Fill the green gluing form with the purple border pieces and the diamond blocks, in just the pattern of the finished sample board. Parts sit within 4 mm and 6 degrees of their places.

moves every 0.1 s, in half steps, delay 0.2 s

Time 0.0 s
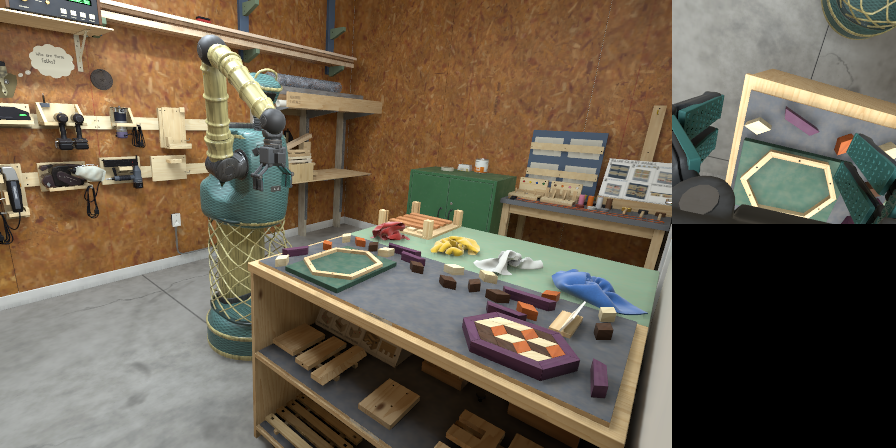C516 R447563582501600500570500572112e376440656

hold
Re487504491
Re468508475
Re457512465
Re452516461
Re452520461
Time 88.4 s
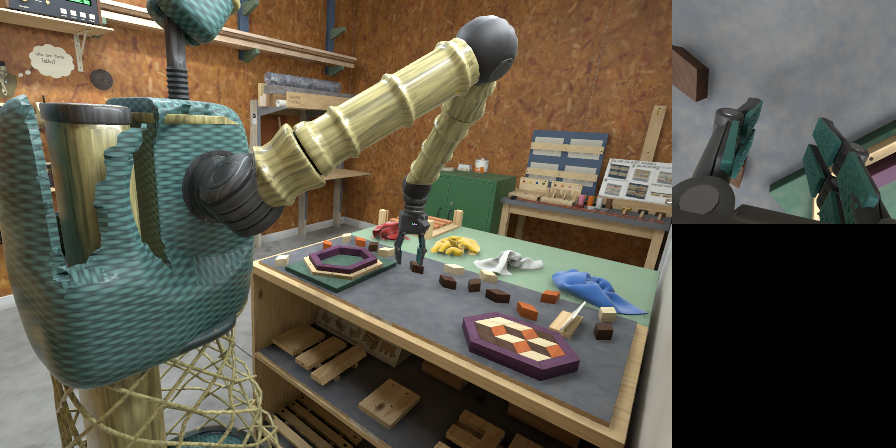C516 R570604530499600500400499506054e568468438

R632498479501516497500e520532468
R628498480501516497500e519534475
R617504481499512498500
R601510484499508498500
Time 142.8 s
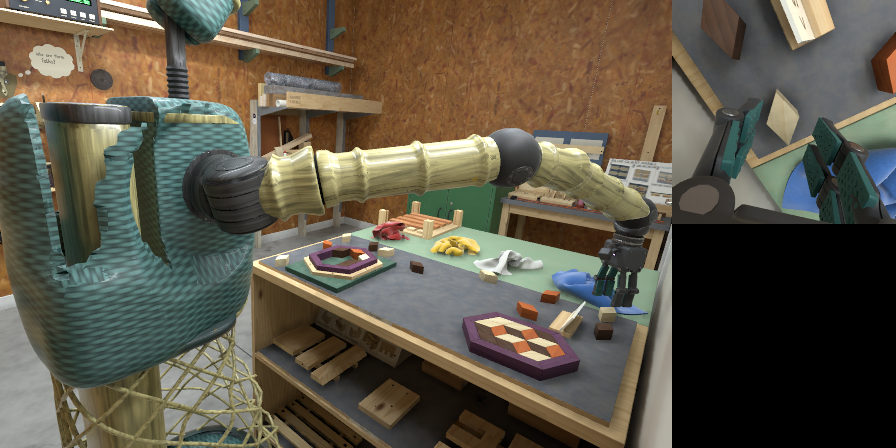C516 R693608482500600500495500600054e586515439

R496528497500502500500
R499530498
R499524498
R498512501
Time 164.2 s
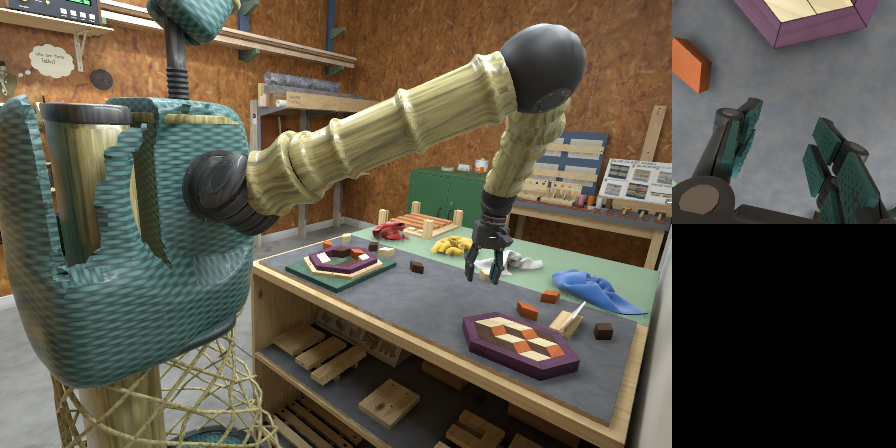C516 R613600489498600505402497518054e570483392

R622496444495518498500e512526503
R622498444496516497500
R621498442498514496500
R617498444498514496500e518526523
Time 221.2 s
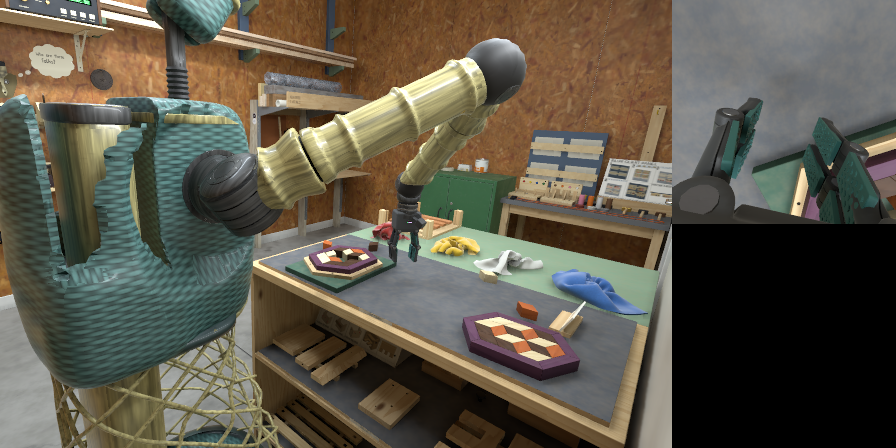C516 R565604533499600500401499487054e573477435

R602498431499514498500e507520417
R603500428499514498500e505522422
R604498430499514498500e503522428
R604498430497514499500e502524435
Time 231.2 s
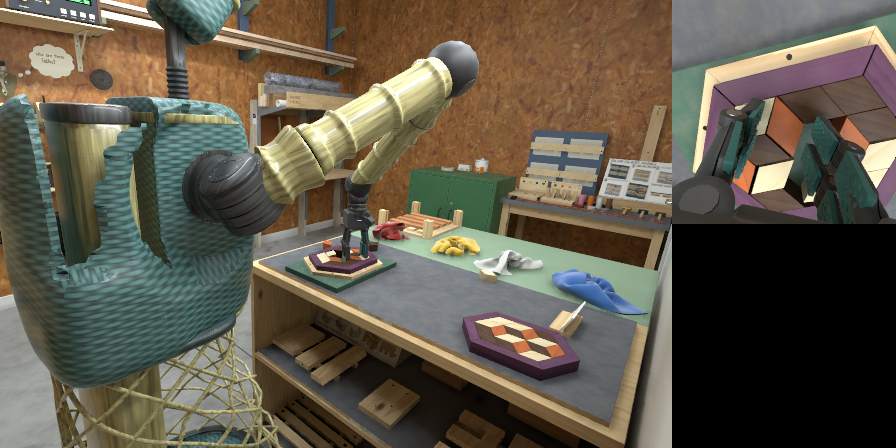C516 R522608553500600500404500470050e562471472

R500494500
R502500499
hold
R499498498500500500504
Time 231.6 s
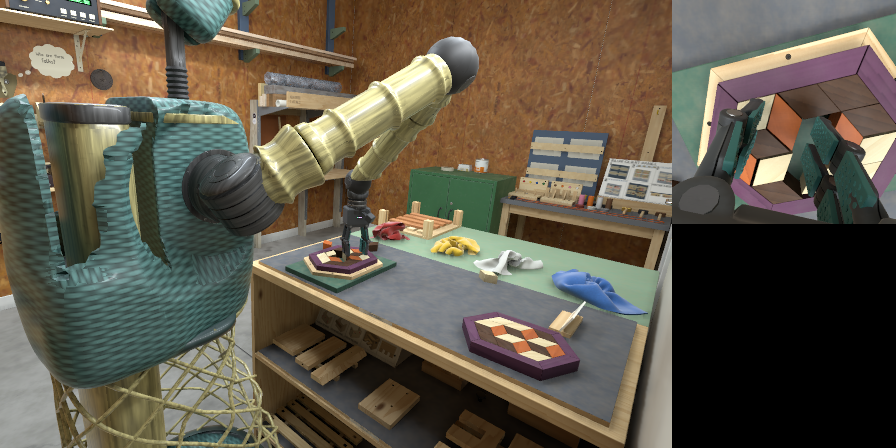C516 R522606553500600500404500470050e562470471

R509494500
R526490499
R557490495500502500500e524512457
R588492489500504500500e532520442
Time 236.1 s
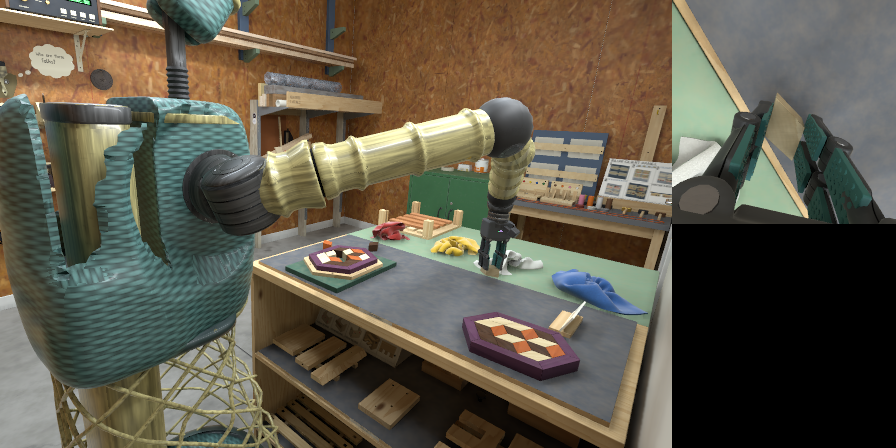C516 R634606540500600500400500492034e581498444

hold
hold
hold
hold
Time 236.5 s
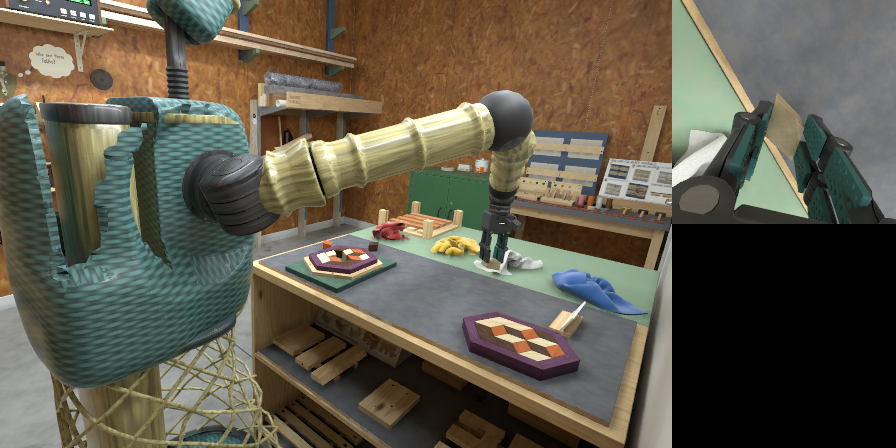C516 R634604540500600500400500492034e581498444

hold
hold
R496498502
hold
hold
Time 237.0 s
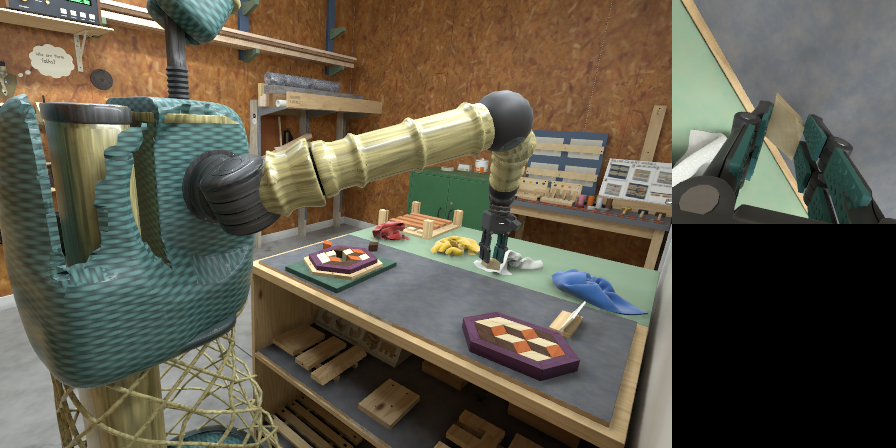C516 R634604540500600500400500492034e581497444

hold
R492490502500502500500
R479478503500504500500
R451474504500508500500
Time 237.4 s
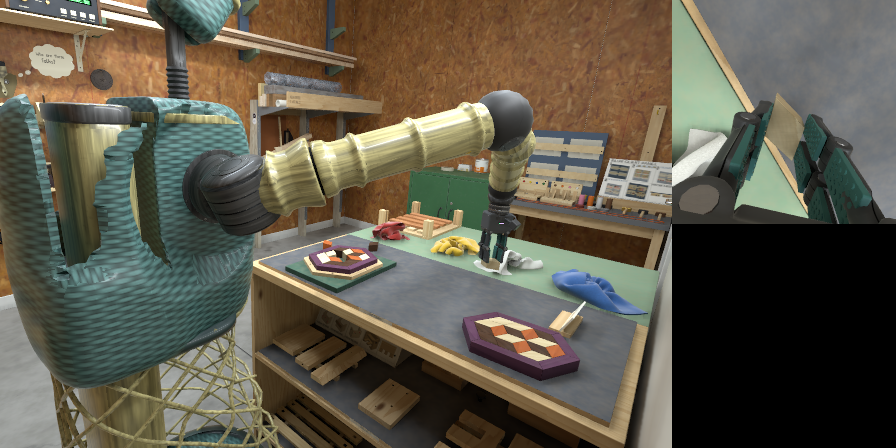C516 R633602541500600500400500493034e581497443

R420478505500512500500e489464481
R393486507500516500500e486460485
R379494507498520501500e483456493
R373498508498524501500e481454502
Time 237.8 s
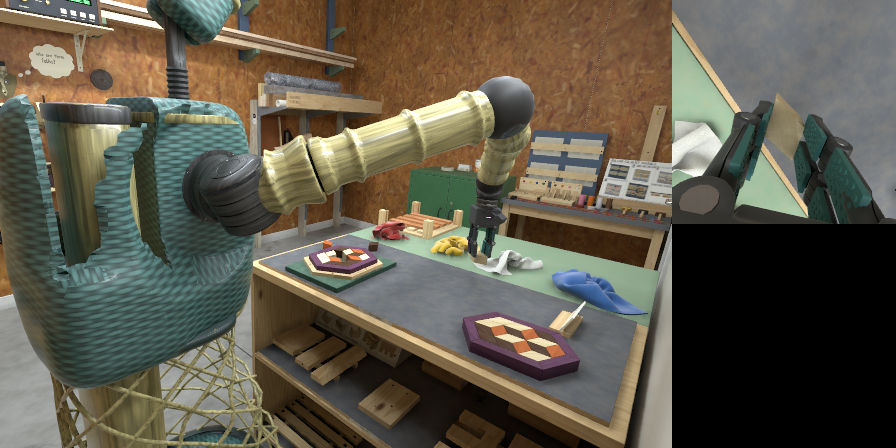C516 R617599542500600501400500502034e579489440

R372498511498526501500e480456510
R372498511500526500500e477456516
R373500508500528500500e474454524
R373500508499530503500e472454529
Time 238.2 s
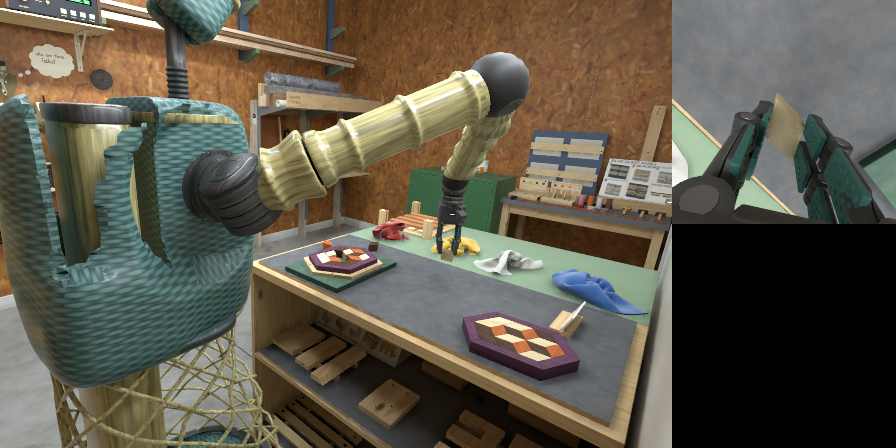C516 R590599544501600500402501520034e574479442

R372500511499530503500e470454539
R374500510498528501500e466456545
R374500510500528500500e460454550
R374500510500528500500e455454555
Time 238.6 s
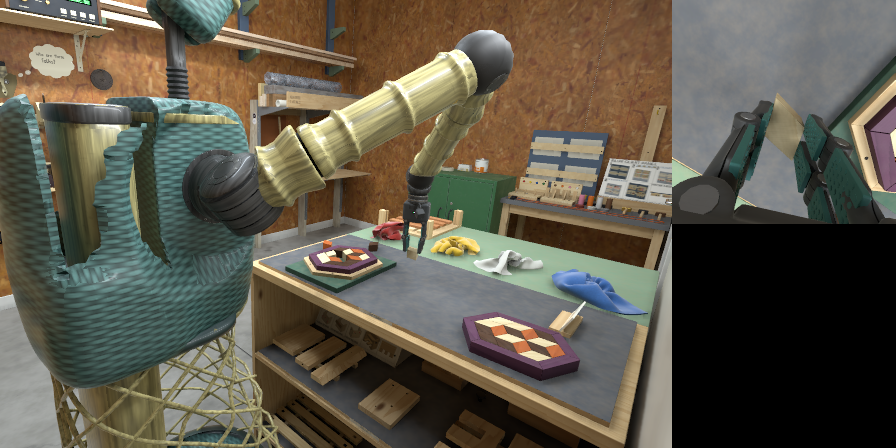C516 R563598546501600500409501541034e567468450

R374500510501526502500e453456558
R372500511501524502500e449458565
R374500510500522500500e444460567
R386504508500518500500
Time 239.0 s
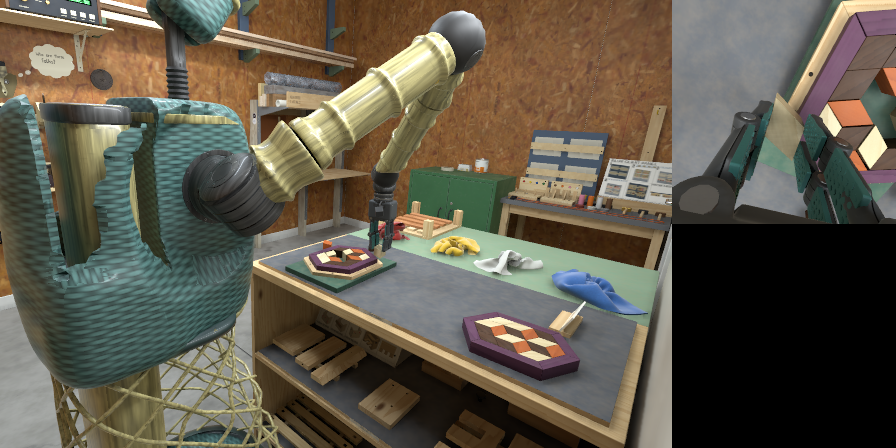C516 R535598548501600500419500558034e556458463

R403508507501514502500
R434512505499510503500
R462516505
R484512503
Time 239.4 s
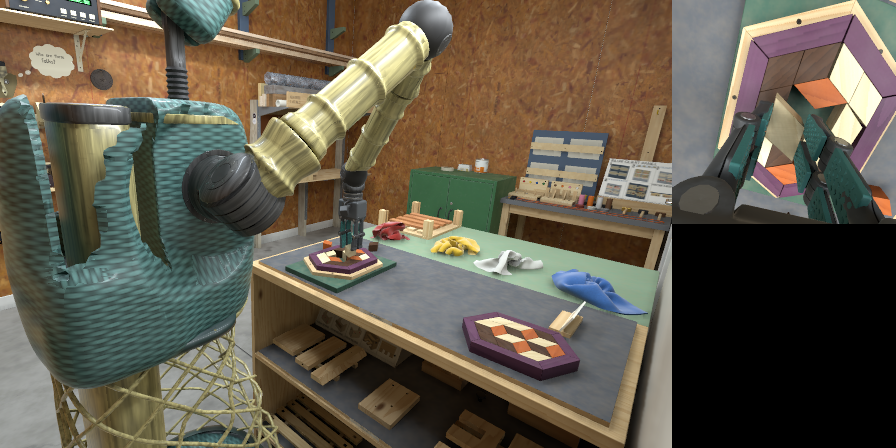C516 R514600550500600500426501567034e544452476

hold
hold
hold
hold
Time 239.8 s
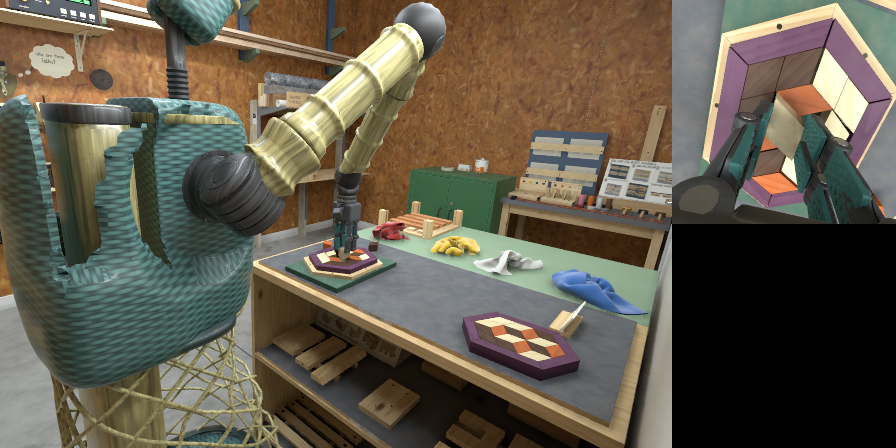C516 R513601550500600500426500567034e544452478

hold
R502500499
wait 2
R500498500
hold
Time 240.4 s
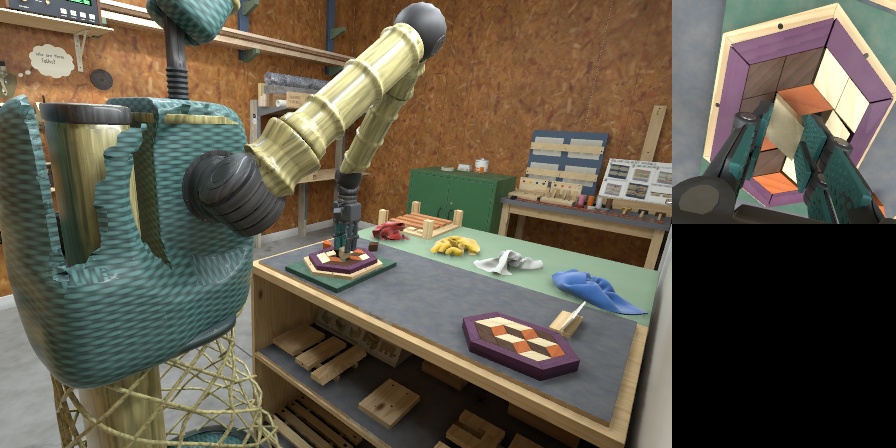C516 R513602550500600500426500567034e544452478

R500500500
R501504502
R501510502
R501516502e505510511
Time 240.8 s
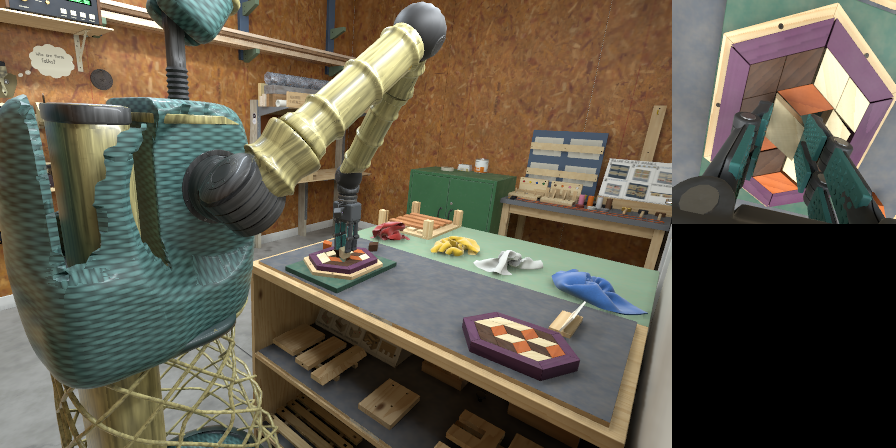C516 R513602550500600500426500567034e544452478

R501516502e504508509
Re501504506
R499502498
hold
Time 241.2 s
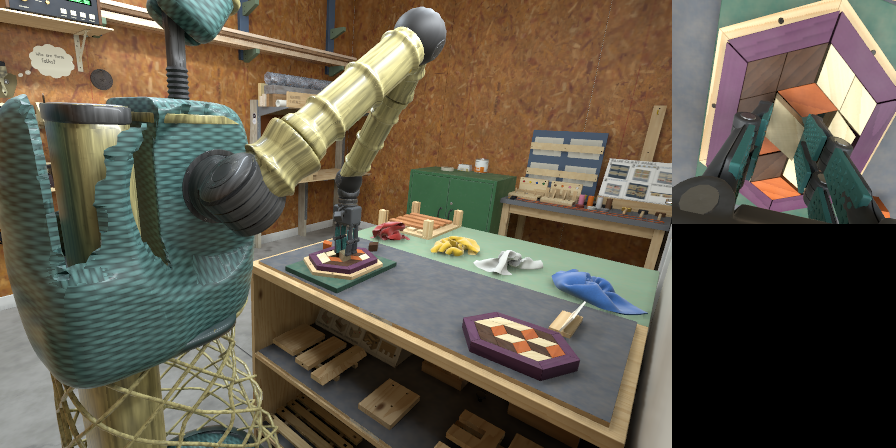C516 R514605550500600500426500567034e545454480

hold
hold
R498510501
R500520500
R502520499
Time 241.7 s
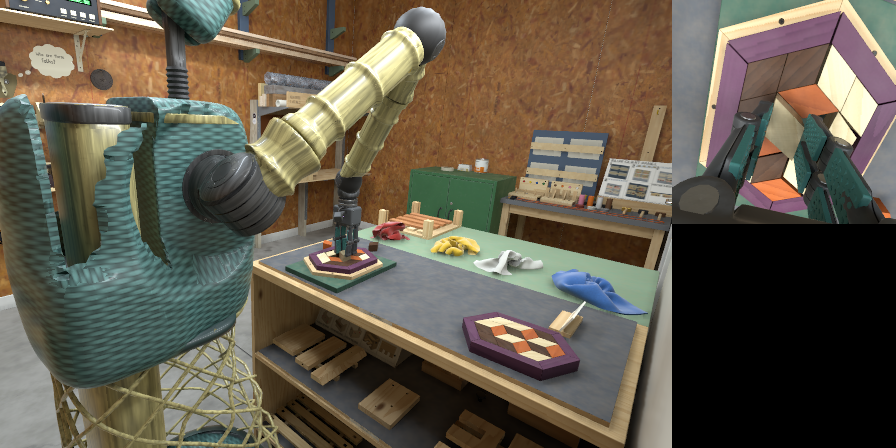C516 R513605550500600500426500567034e544454481

R503510496502500499500
R500504496
hold
R500502500
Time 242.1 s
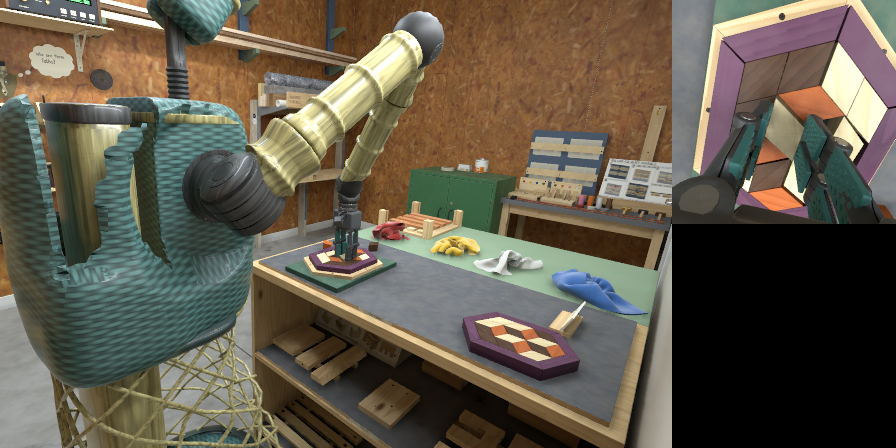C516 R514608550500600501426499567034e544455483

hold
R499500503
R498498501500500500516
hold
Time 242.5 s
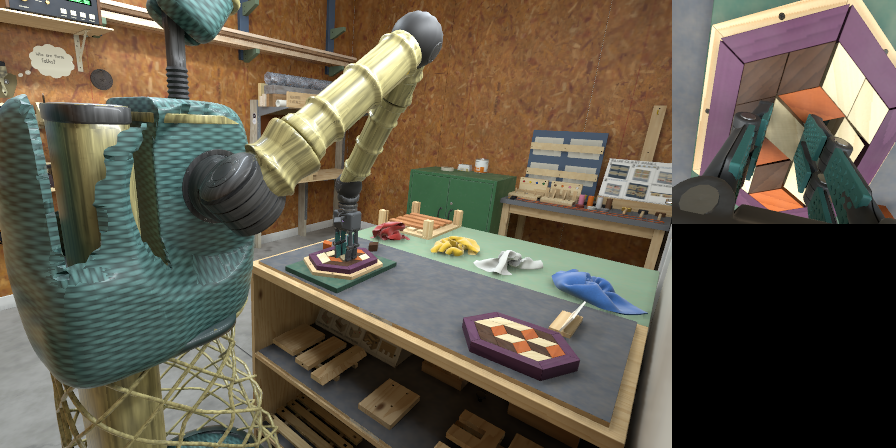C516 R514609550500600500426500567034e544455483

R500500500
hold
R500498500
R498488501e505500491
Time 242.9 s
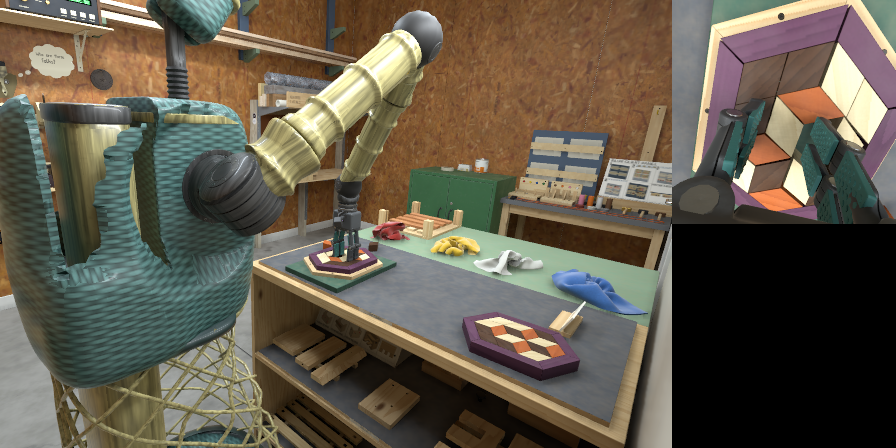C516 R513609550500600500426500567050e544455483

R498480501
R500486500
hold
R500500500
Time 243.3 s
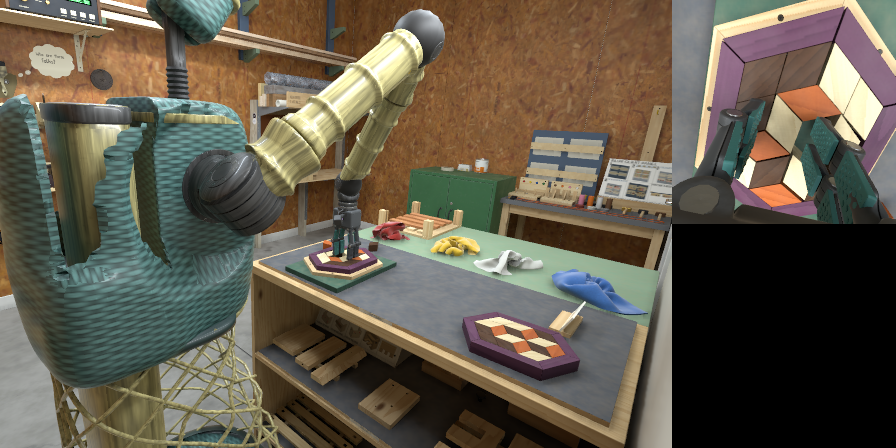C516 R513606550500600500426500567050e544454481

hold
R497500504502500499460
R483502530507500492460
R470504557514500487460e420472570
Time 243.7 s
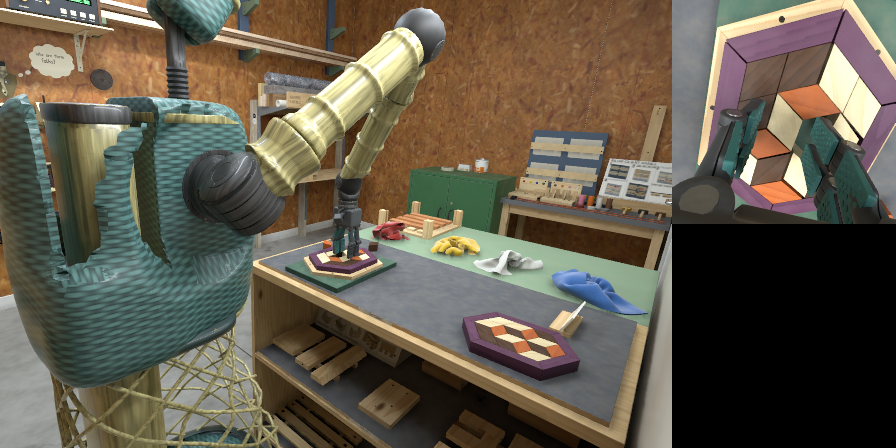C516 R514606550500600500426500567050e544454481

R461504572512500488500e430486571
R465504566
R482510540
R495516513
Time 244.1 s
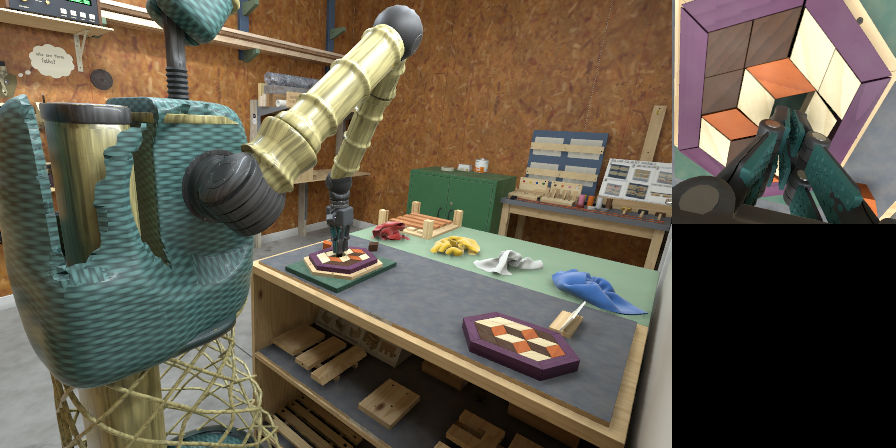C516 R507607562507599507426501567003e531452495

hold
R496502500500498500500
R491504504500484500500
R486504509500474500500
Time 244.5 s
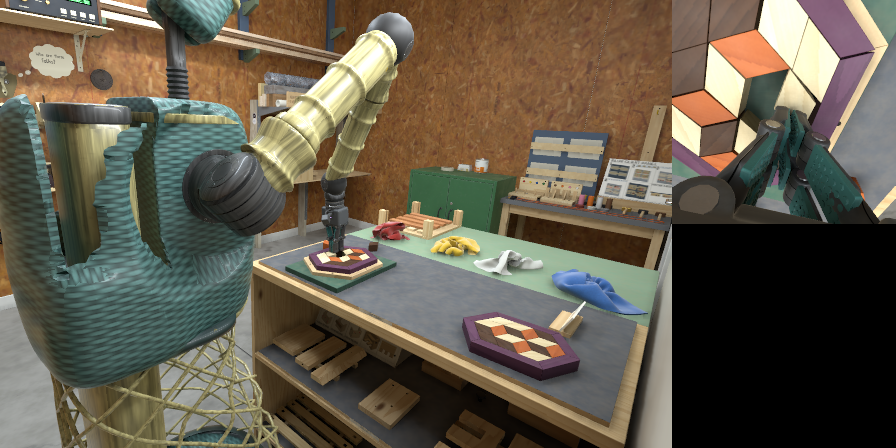C516 R506609565507599508426500567003e530453498

R488502508500480500500
R495500503
R500490500
R501482497e509494482
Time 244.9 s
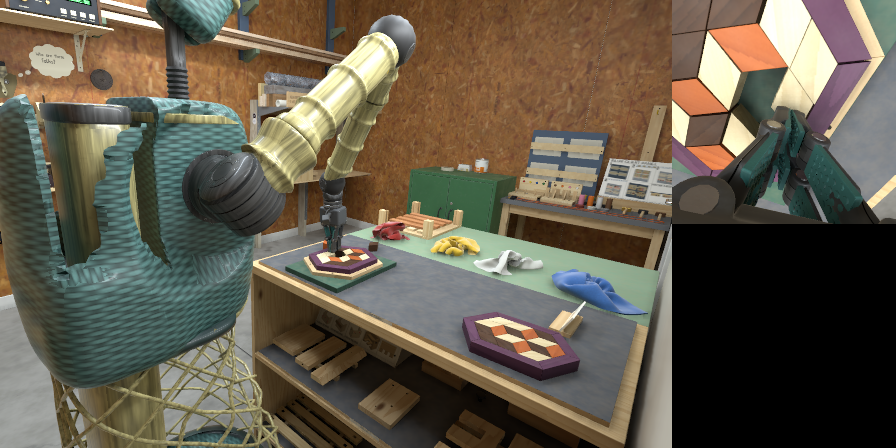C516 R503609567506599508418500557002e532454498

R499484498e510496484
Re504498494
hold
hold
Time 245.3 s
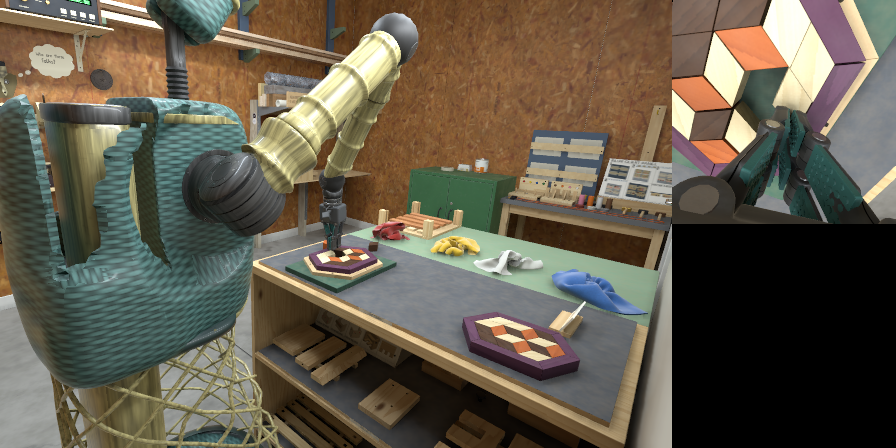C516 R504606566506599509418500557003e533453495

hold
hold
R530502508
R558502514
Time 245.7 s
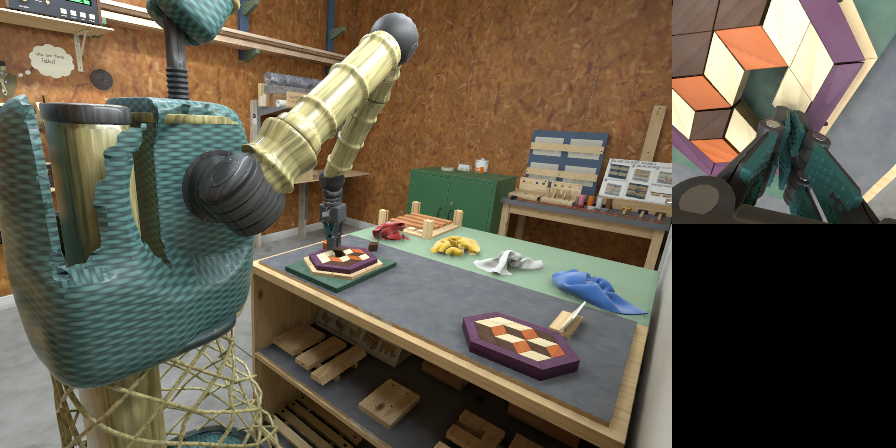C516 R504606566506599509418500557003e533453496

R570504515
R565506515e545528478
R538510510500500500500e531524490
R513514505e508510503
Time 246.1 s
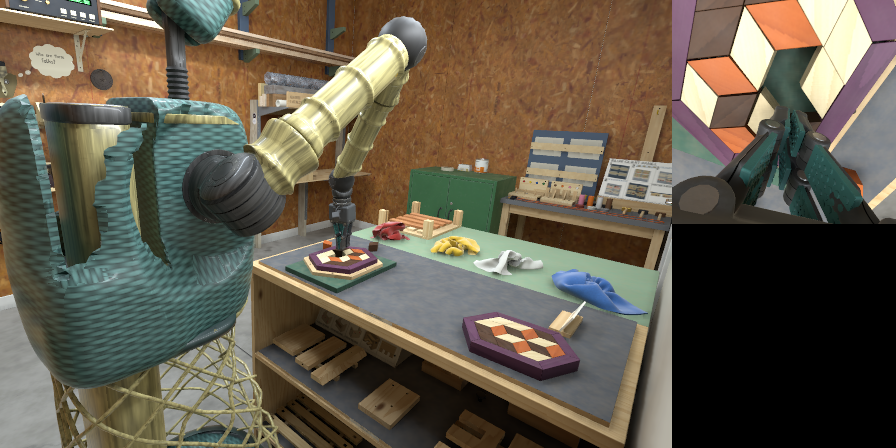C516 R515607569506599508418500557003e541458491

hold
R498502501
R504502503
R507502505
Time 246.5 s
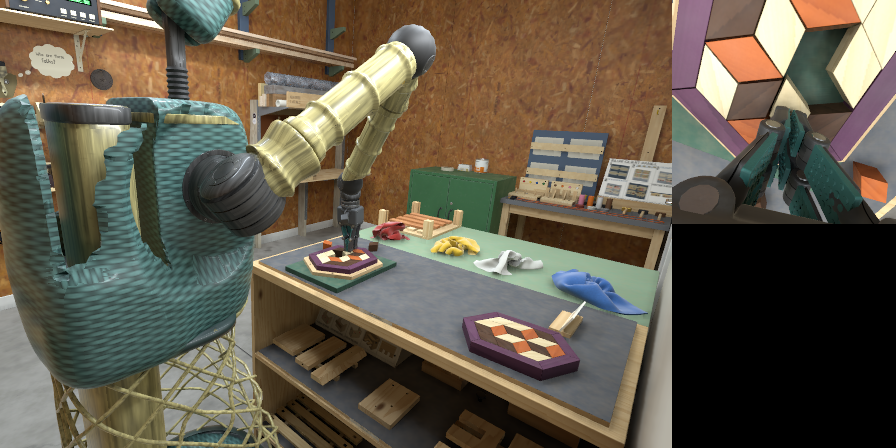C516 R519609570506599508418500557003e542460492

R505502506
R502500504
R501490502
R500480500
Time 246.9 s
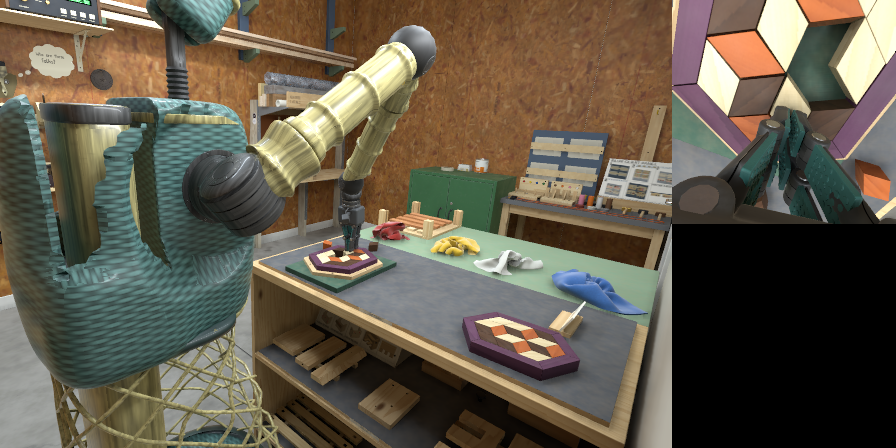C516 R520609571506599508418500557003e543461492

R497484499
hold
hold
hold
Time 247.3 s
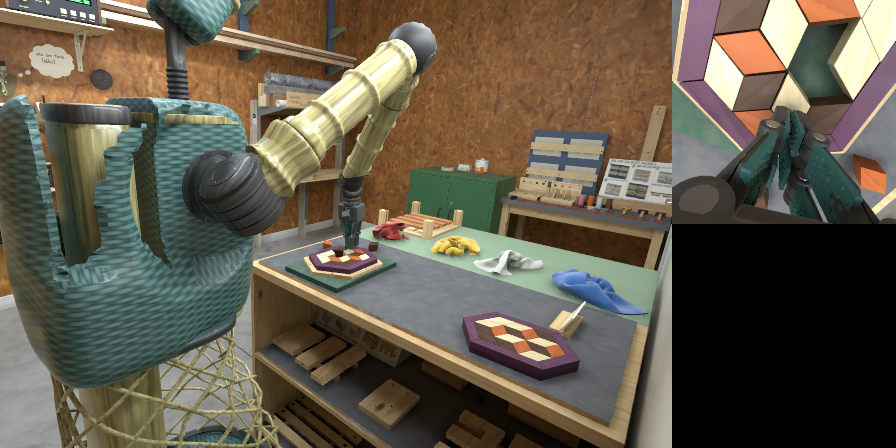C516 R520606571506599509418500557003e542459490

R493492508500498500540
R485486520498494501540
R470488548496484502540e502522523
R456494570494472501533e502540546
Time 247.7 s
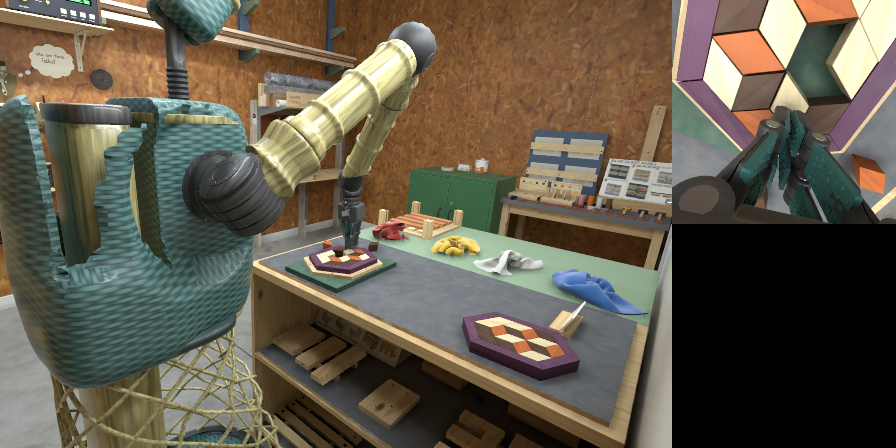C516 R519605572506599508417500556011e542459491

R442500588490460503500e499554563
R436502597491454504500e494564570
R438506592492458506500e487564570
R447510579494468505500e484558563
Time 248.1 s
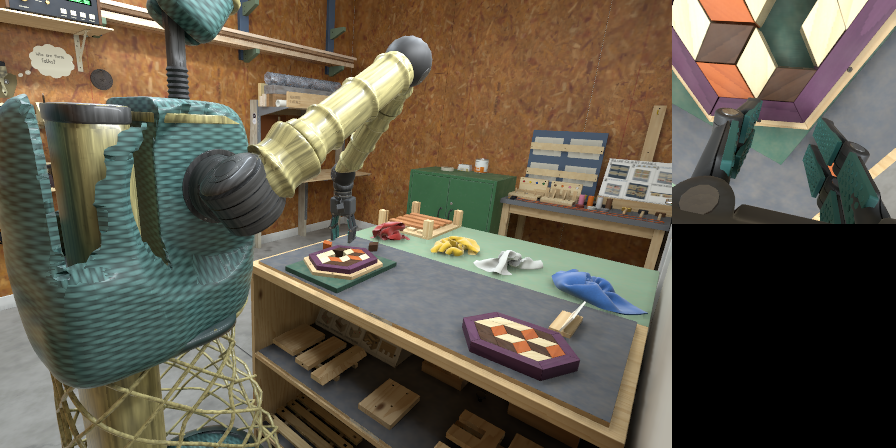C516 R507604591502600503405501530055e542470503

R463516553496480502500e486542545
R480518527500488500500
R492510511
hold
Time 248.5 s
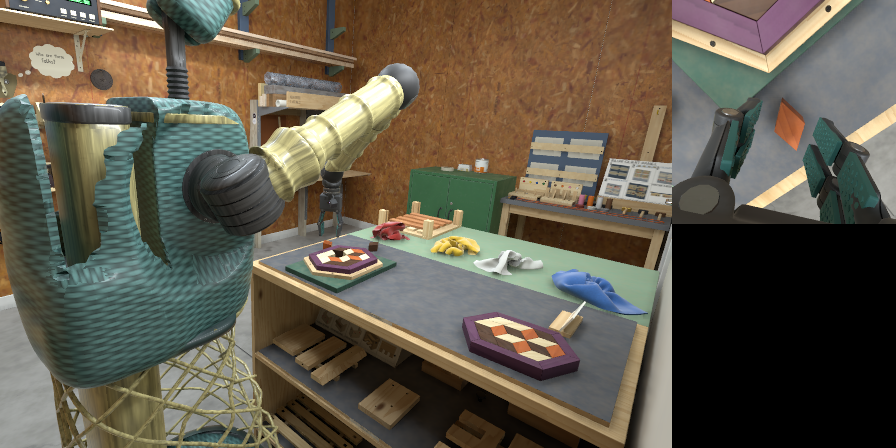C516 R499607603500600499401501514055e539480514

hold
hold
hold
hold
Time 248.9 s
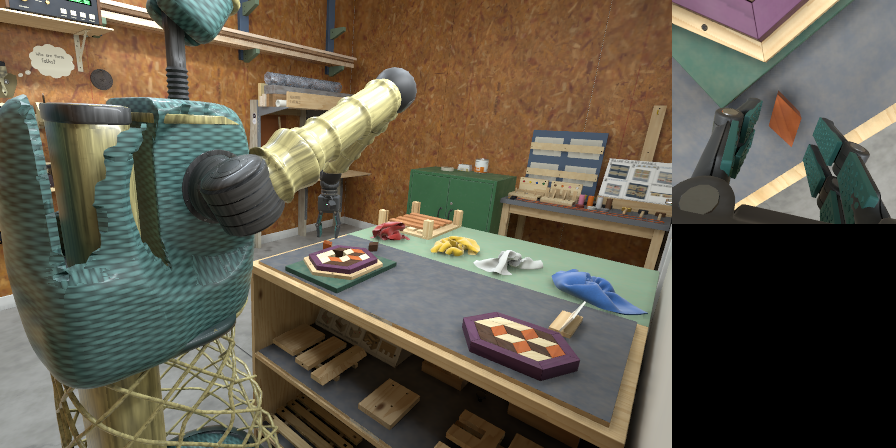C516 R498607604500600500401500513055e538480514

R501500497
hold
R502500499
hold
hold
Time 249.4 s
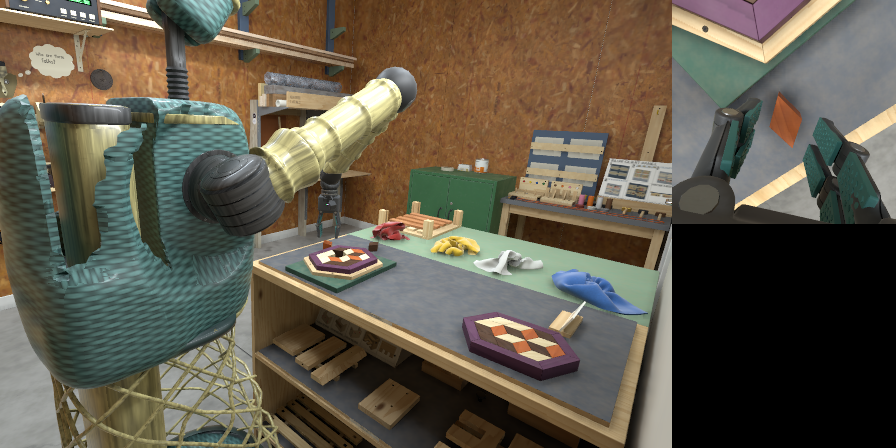C516 R499608603500600500401500513055e538480514

R498510501
R496522502500498500492
R496530502
R497530504
R499522503
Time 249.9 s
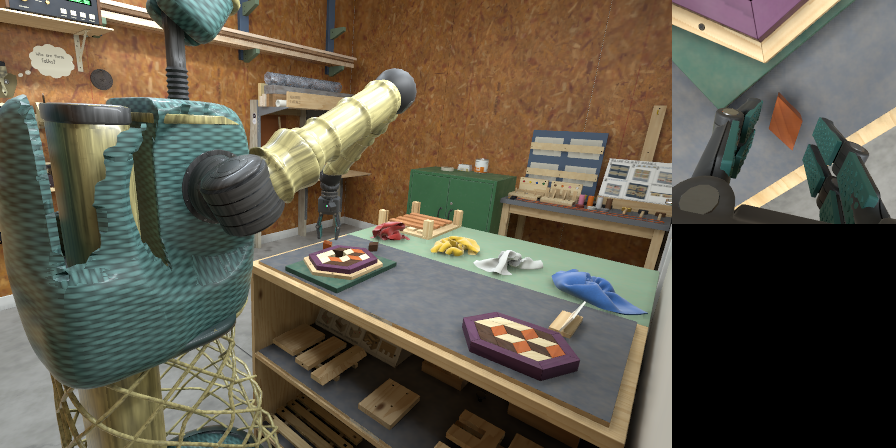C516 R498611604500600500401500512047e538482516

R498514501
hold
hold
R500498500500500500482
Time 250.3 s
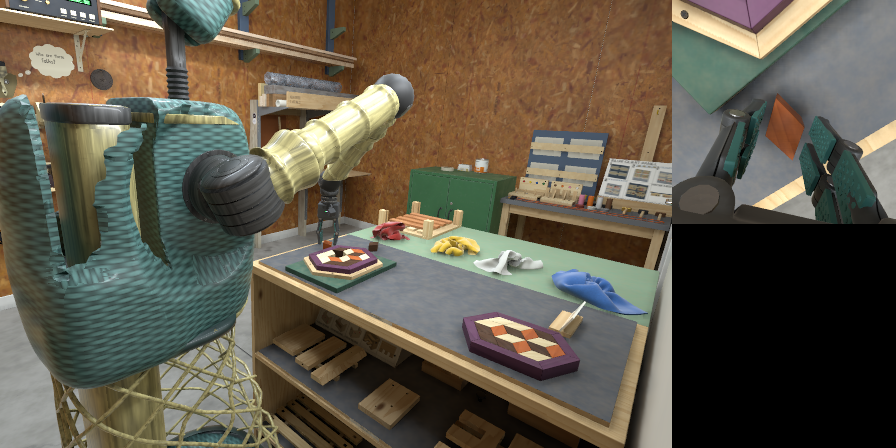C516 R498615604500600500401500512047e537484518

hold
R500500500
hold
R500498500
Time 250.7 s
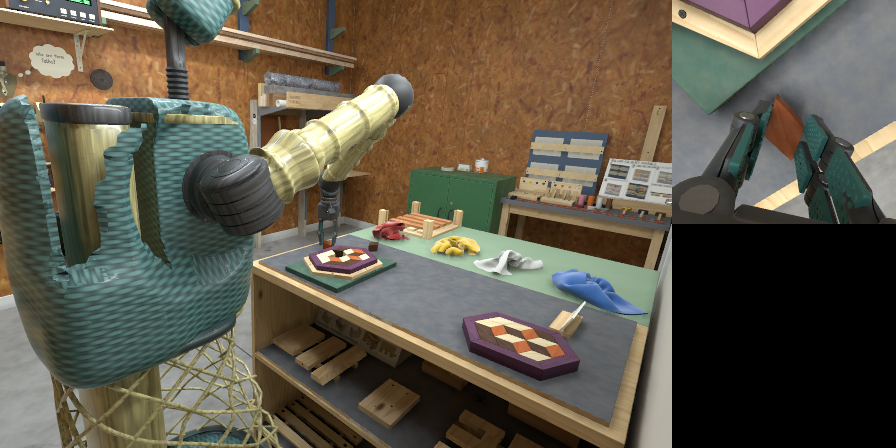C516 R498615604500600500401500512034e537484518

R500480500500500500493e508494489
R500460500500498500504
R499446498
R499446498
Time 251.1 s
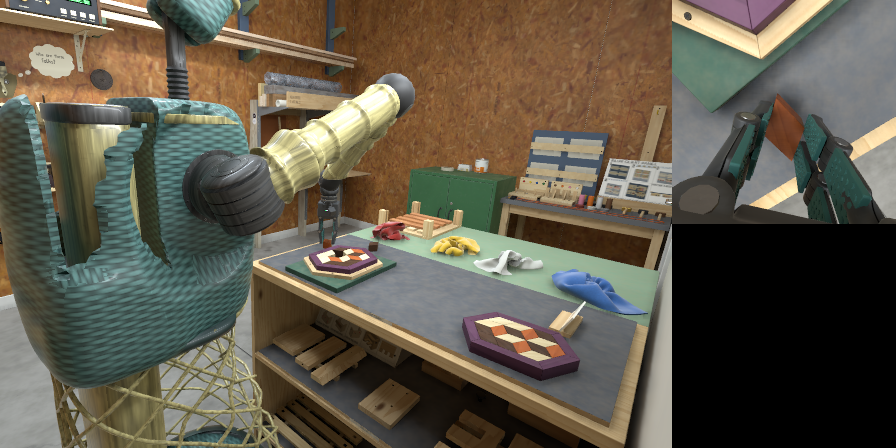C516 R498609604500600500401500511034e538482516

R500464500
hold
hold
hold
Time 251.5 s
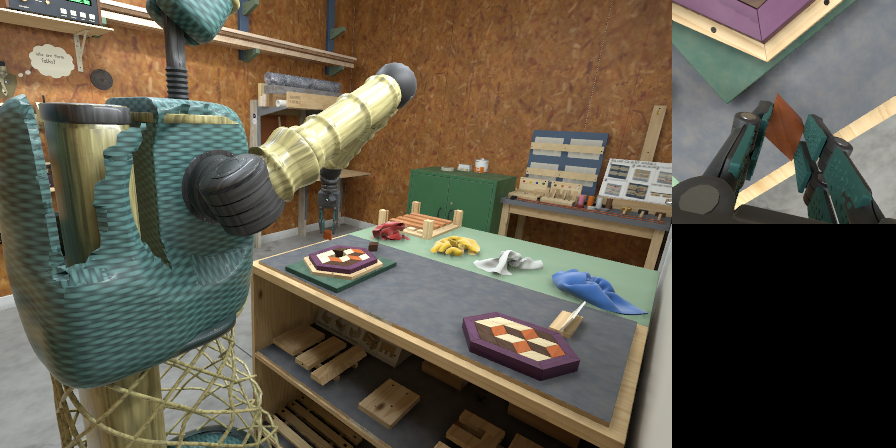C516 R498603604500600500401500511034e538478513

hold
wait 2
R498500501
R496500502
hold
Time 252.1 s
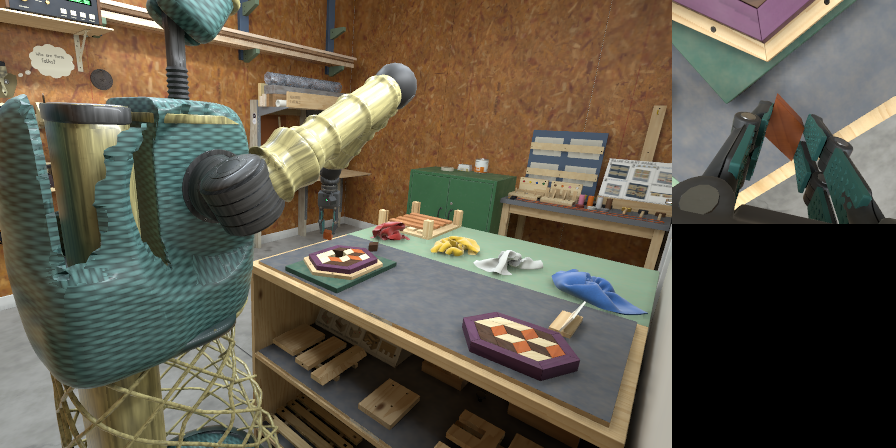C516 R498603604500600500401500511034e538478513

hold
hold
R503488492500498500500
R506478480500494500500e517490476
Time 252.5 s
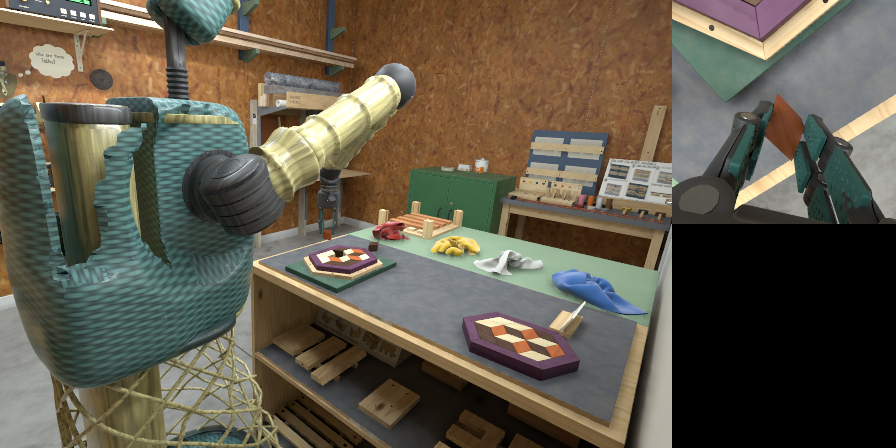C516 R498604604500600500401500511034e538478514

R514474447500486500500
R524480415498476501500
R530488392498466501500e555476416
R532496382498460501500e559484410
